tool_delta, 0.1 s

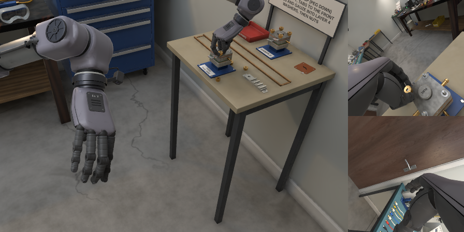R -158 505 437, -36 87 -35, 56 -10 -82, 96, tips 15 -12 123, 26 105 124, 5 106 125, -16 106 122, -40 102 103. L 210 694 1191, 0 100 0, 96 0 28, 14, tips 17 -32 124, 22 -62 125, 5 -60 125, -12 -43 56, -28 -40 51. Base. Camera 797, 2 66 75, 100 -3 0

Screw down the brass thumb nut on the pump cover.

R501499500 L501499499500500445501t500501500i500498500m500499500r500500500l500501500 B500500500
